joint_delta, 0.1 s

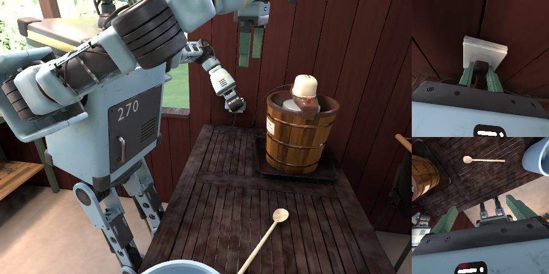R joints 125 -1 -73 64 -74 114 -108, 430 37 562, 0 0 -100, 0 -100 0, 110. L joints 82 89 -122 97 27 -85 145, 189 753 137, -22 87 -44, 97 25 0, 29. Torso joints 502. Base. Camera 586 -593 675, -36 81 -47, 91 40 0

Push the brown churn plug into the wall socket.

R501493499492499500498500 L494498497470497521492471 B500500500
